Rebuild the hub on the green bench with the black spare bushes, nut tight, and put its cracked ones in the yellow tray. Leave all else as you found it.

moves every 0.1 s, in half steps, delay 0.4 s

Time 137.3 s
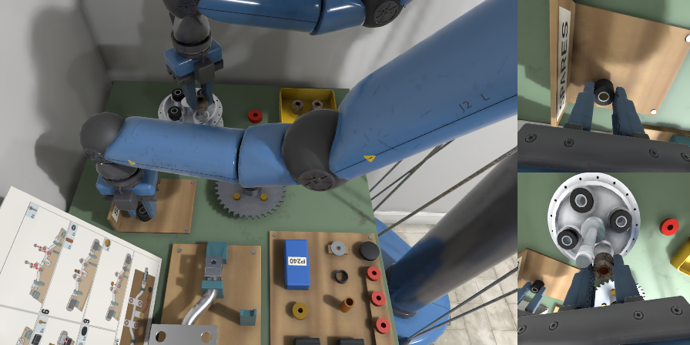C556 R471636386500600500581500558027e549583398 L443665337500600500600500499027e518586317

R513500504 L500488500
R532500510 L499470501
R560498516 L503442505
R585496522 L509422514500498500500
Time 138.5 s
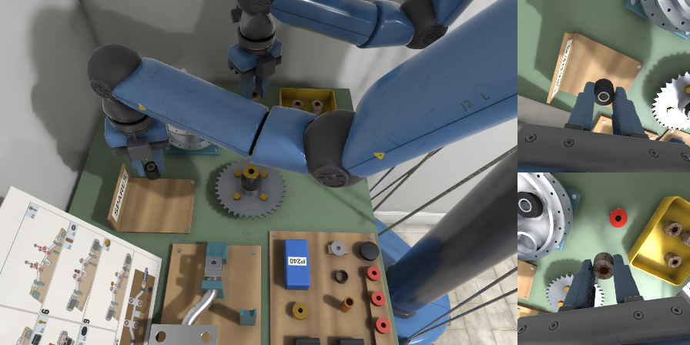C556 R501640394500600500581500558027e576597403 L451643351499600500597501526027e525590321

R557534511 L547490585500498500500
R534524507 L543496578
R517512502 L532500561
L519500539
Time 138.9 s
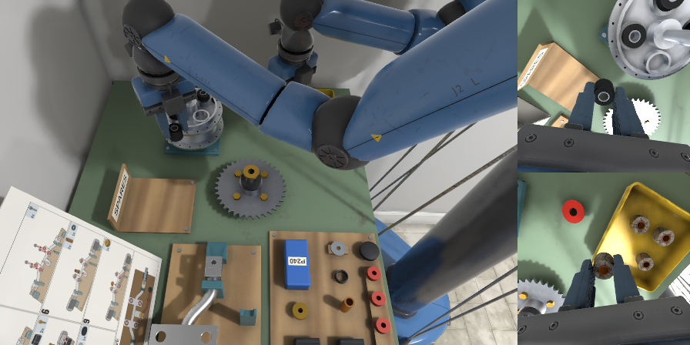C556 R521650399500600500581500558027e597601406 L461637370500600500587500550027e528590327

L508498518
hold
hold
hold
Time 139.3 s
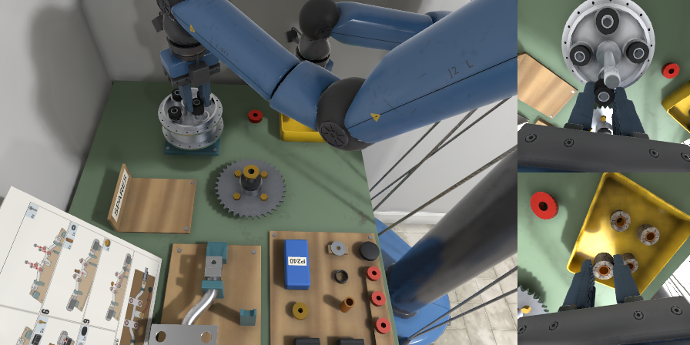C556 R528654400500600500581500558027e607601406 L470636385500600500587500550027e530588334

R500512500 L501504499501500501500
R500528500 L500508500504500504500
R500542500 L500516500508500509500
R500548500 L501520499512500513500
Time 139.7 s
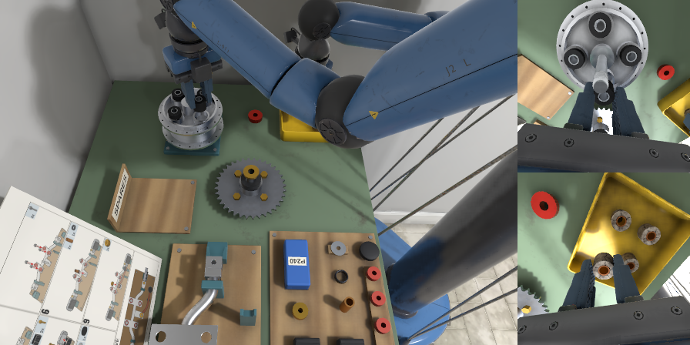C556 R527654400500600500581500558027e607601406 L470636387500600500587500550027e530588335

R500538500 L503520497511500512500
R500524500500500503510 L501514499508500509500
R500512500500500503507 L501510501
R501504501500500500500 L503510500
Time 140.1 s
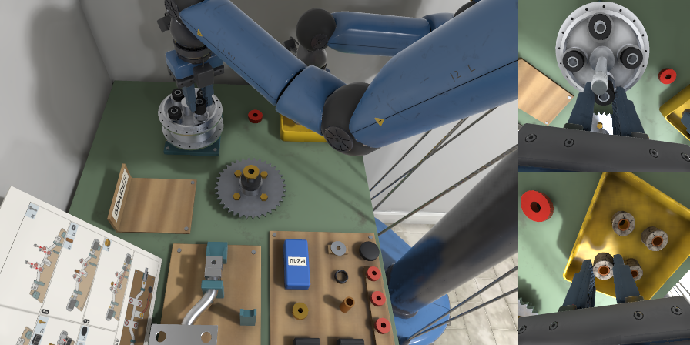C556 R527661400501600500581500558027e607601406 L470639387495600504586502550027e533590333

L503506497
L504504496499500499500
R500500500 L503502497495500493500
L501502499489500488500
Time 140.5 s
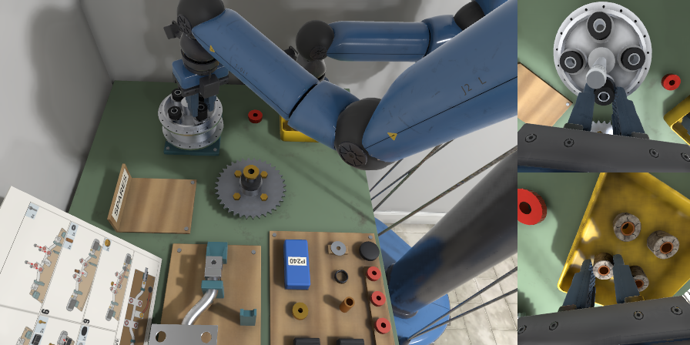C556 R527666400499600500581501558027e607601406 L471641386489599509586505550027e537593329

L499502501486500485500
L497502503488500487500
L499500501494500492500
L499500501
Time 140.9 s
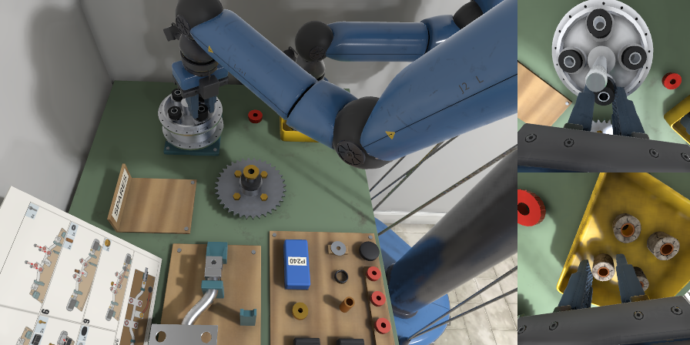C556 R527666400500600500581500558034e607601406 L471642386492599507586503550027e537593330

hold
hold
L500506500
L500514500
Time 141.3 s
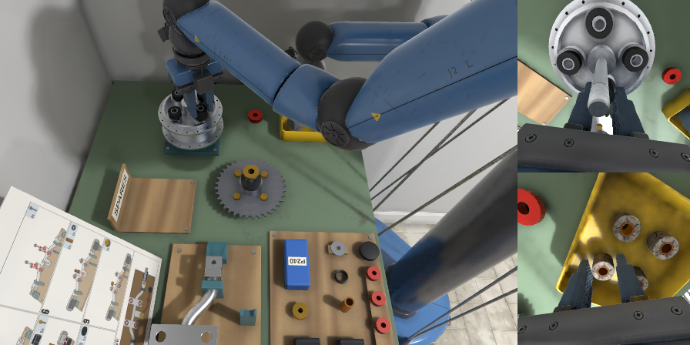C556 R527666400500600500581500558034e607601406 L470642386500600500586500550027e531589334

L500522500
L500530500
L501536499
L501540499
L501538499
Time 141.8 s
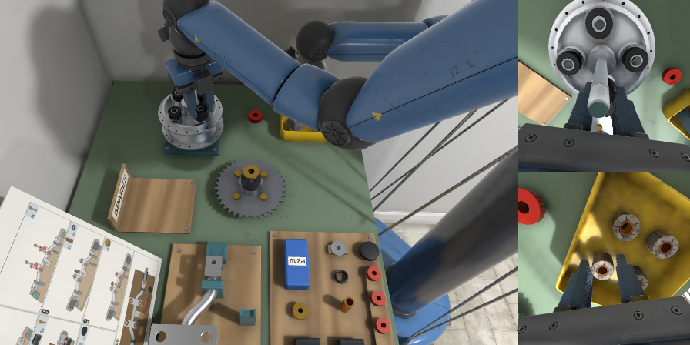C556 R528666400500600500581500558034e607601406 L470643387500600500586500550027e531588335

hold
L501518499
L501508499
L501502499
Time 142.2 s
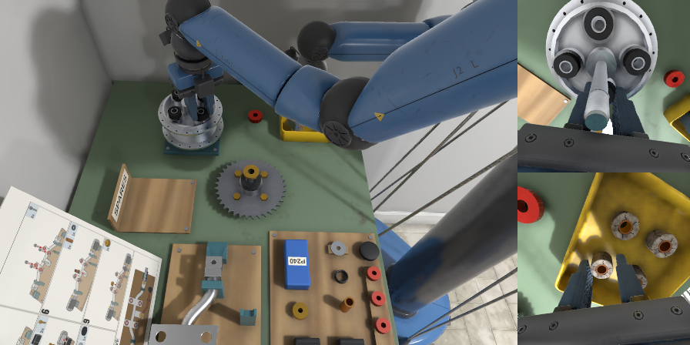C556 R528666400499600500581500558034e607601406 L470645387499600501586501550027e531588335

L500496500
hold
L500494500
hold
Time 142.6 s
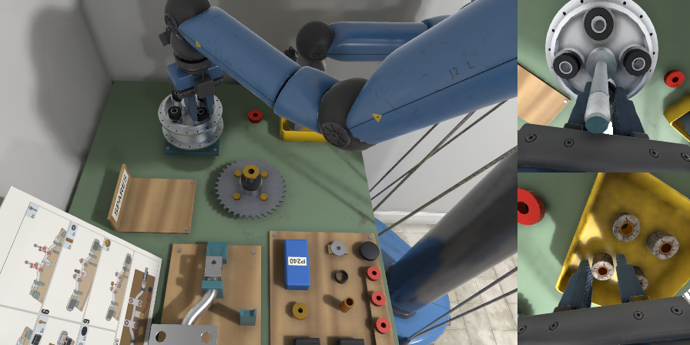C556 R528666400500600500581500558034e607601406 L470645387499600500586500550027e531589334

hold
L500498500500502500511
L500500500
hold
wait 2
